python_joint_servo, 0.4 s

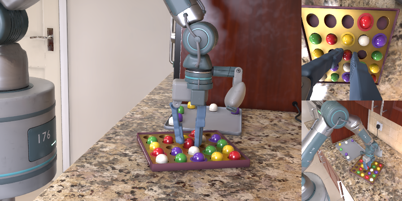R joints 0 42 105 0 33 79, 569 2 30, -1 0 -100, 98 20 -1, 24. Torso joints 285. Camera 727 -976 361, -26 94 -23, 96 27 2
arm.servo_j([-0.004, 0.729, 1.835, 0.000, 0.585, 1.375])
arm.gripper.move(0.024)
torso.move(0.285)

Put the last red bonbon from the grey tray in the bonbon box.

arm.servo_j([-0.003, 0.735, 1.836, 0.000, 0.578, 1.374])
arm.gripper.move(0.029)
